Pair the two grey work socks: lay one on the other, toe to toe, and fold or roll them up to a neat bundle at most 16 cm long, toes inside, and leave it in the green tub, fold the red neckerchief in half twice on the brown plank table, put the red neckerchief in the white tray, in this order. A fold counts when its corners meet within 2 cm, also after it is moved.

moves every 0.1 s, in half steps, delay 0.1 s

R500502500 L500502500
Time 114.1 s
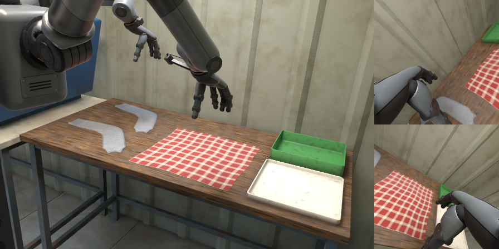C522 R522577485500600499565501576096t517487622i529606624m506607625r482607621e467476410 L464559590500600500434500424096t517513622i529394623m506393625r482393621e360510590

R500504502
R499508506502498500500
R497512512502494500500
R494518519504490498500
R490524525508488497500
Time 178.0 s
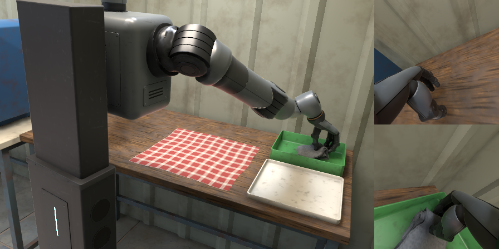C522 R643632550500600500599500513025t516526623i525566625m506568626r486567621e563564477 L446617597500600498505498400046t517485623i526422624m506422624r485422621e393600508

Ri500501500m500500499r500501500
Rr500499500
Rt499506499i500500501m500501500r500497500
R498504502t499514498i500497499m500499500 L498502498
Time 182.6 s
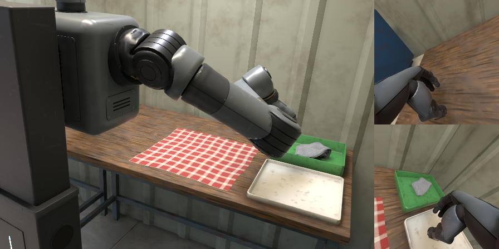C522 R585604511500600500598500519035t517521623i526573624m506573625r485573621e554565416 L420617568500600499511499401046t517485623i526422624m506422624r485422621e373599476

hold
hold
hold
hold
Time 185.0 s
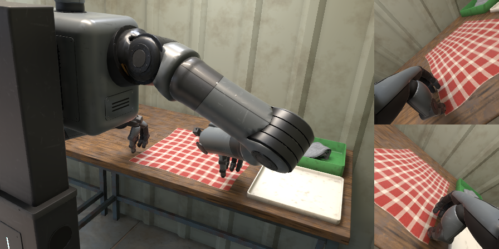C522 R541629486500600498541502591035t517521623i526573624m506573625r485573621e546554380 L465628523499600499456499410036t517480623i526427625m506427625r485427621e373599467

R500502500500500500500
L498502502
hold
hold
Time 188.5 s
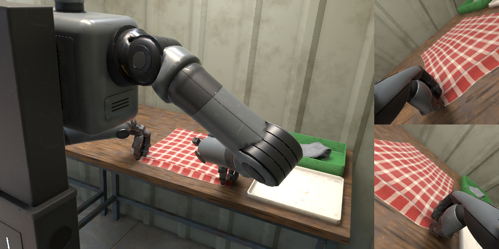C522 R541638489499600497542503591008t516532624i524557625m506556625r487554621e544562384 L468636525500600499455499411010t516471624i524443625m506446625r487443621e374600469

R504512502i500495500m500495500 Lt500493499i499505500m500505500r500505500
Ri499495500m500495500 Lt500492499i500505499m500504500r500505500
Ri500495499m500495500 L500512500498500502500i500505499r500505500
Rt502515496i500494497m500497498 Lt500492499
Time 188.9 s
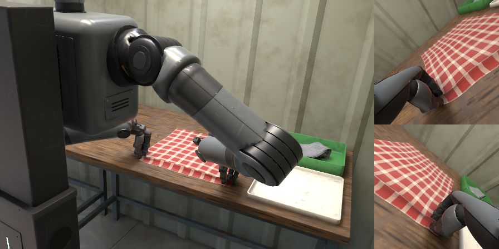C522 R541638490499600497542503591001t516534624i524551625m506550625r487548621e544562384 L468636526501600499455500411000t516467624i524449625m506451625r487449621e375600470

R502514498498500500500t503527490i499488494m500495496 Lt501490497i500504498m500503498
Rt505536485i499483492m500492495 Lt502478492i499512495m500507496
Rt505534485 Lt504468486i499518492m500510495
L500512502500500500500t505466485i498519492m500510495
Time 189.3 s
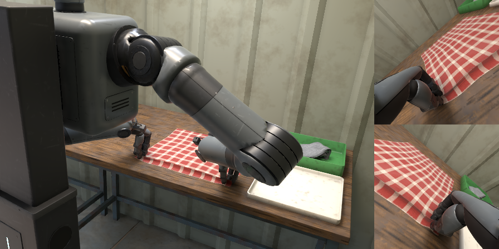C522 R541638490499600497542504591000t516536624i524551625m506551625r487548621e544562384 L468636526500600499455499411000t516465624i524450625m506452625r487452621e375600470

hold
Lt505467485
Li498519491
R505502506 L503500510
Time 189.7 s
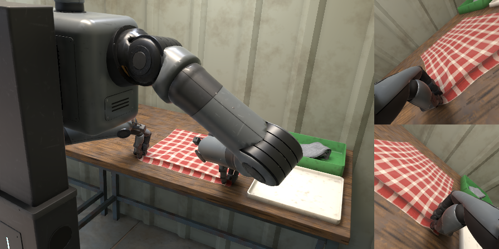C522 R541638490499600497542503591000t516536624i524551625m506551625r487548621e544562384 L468636526500600499455499411000t516463624i524450625m506455624r487452621e375600470

R512480519500500500500 L508480521
R519454534502500500500 L517456537
R522434544502500500500i498482491 L520438546e540508542
R525428552 L523430554e537504575
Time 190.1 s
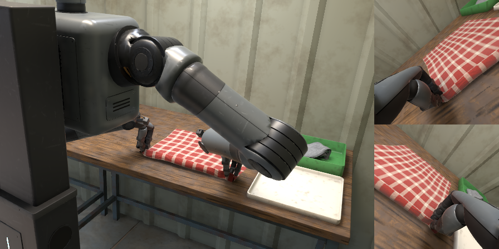C522 R544631495499600497542503591000t516536624i524551625m506551625r487548621e546560386 L471630531500600499455499411000t515461624i524449625m506456623r487452621e378601472

R530426559502500498500 L528428560e544500584
R534428567 L533430569e556496581
R537434571m500489494 L537436573e553486591
R539444573 L539444575e551478592
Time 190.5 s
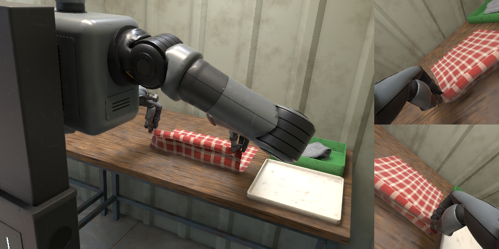C522 R551615508500600498542502591000t516536624i524551625m506551625r487548621e553557396 L477614545500600499455499411000t515461624i524449625m506456623r487452621e388601488

R539454575 L538452579
R533466569 L533466571
R527476556 L527478556
R517488535 L517488535
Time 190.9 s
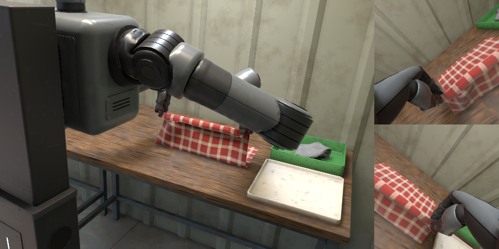C522 R559606524499600498542502591000t516536624i524551625m506551625r487548621e557557410 L485604560500600498455498411000t515461624i524449625m506456623r487452621e399596504

R507496513 L505496516
hold
hold
hold
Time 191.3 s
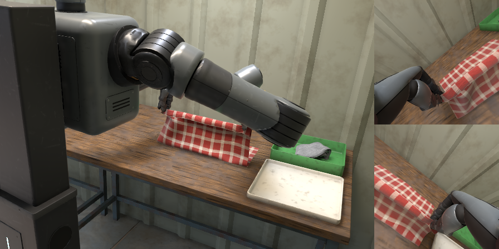C522 R560604527500600498542502591000t516536624i524551625m506551625r487548621e557558415 L487603563500600499455499411000t515461624i524449625m506456623r487452621e402595508

hold
L500504500
hold
hold
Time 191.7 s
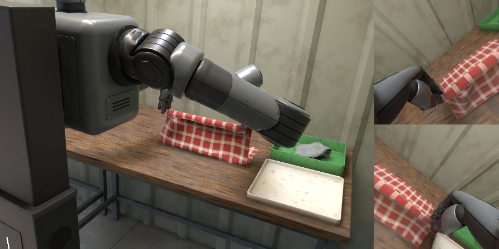C522 R560604527500600498542502591000t516536624i524551625m506551625r487548621e557558414 L487603563500600499455499411000t515461624i524449625m506456623r487452621e402595507

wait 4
R510514521 L510512521
R522524542 L520524544
R530532559500500502500 L528534562e514478541
R532536567 L531536569e516474545
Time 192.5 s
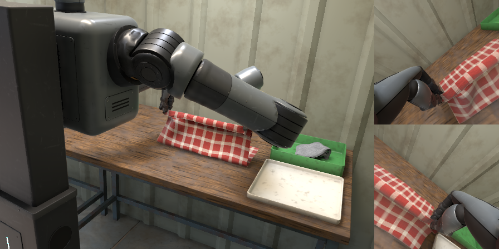C522 R562607531500600498542502591000t516536624i524551625m506551625r487548621e556559419 L489605567500600499455499411000t515461624i524449625m506456623r487452621e403594509

R533540569 L531538569e520472542
R532542565 L532542565e524470538
R532546561 L530548563e527472532
R530552559 L528552562
